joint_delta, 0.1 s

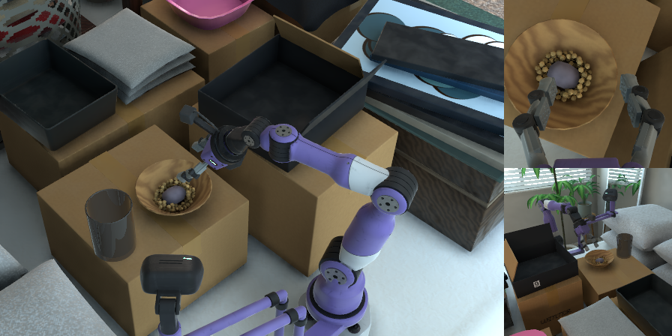R joints -21 -22 114 6 45 165, 316 97 297, 67 17 -73, 43 -88 18, 62. Camera -522 766 1383, 49 -49 -72, -69 -73 3

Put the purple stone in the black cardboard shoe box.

R609512531286443520500
